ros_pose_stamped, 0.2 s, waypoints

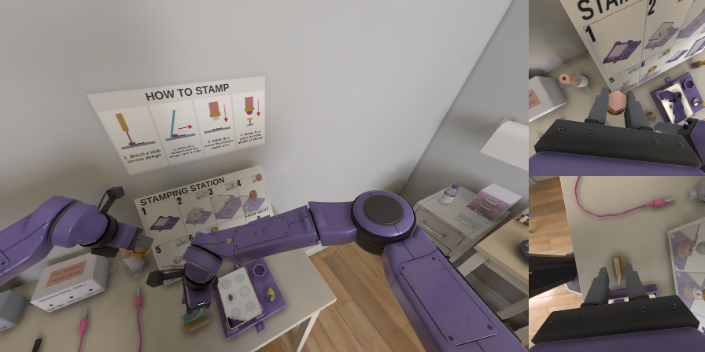R 324 188 893, -16 34 -93, 90 43 0, 30. L 444 328 998, 40 -9 -91, -21 -98 0, 30. Base. Camera 136 0 1464, 78 -1 -62, -1 -100 0
right_pose: {position: {x: 0.3238, y: 0.1882, z: 0.8934}, orientation: {x: -0.522, y: -0.831, z: -0.103, w: 0.161}}
right_gripper: {position: 0.0302}
left_pose: {position: {x: 0.4437, y: 0.3278, z: 0.9984}, orientation: {x: 0.972, y: -0.102, z: 0.209, w: 0.022}}
left_gripper: {position: 0.0302}
base: {forward: 0.0000, left: 0.0000, turn_left: 0.000}

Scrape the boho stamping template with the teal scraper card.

right_pose: {position: {x: 0.3241, y: 0.1884, z: 0.8937}, orientation: {x: -0.523, y: -0.831, z: -0.103, w: 0.160}}
left_pose: {position: {x: 0.4438, y: 0.3280, z: 0.9984}, orientation: {x: 0.972, y: -0.104, z: 0.208, w: 0.020}}
left_gripper: {position: 0.0274}
base: {forward: 0.0003, left: 0.0000, turn_left: 0.000}
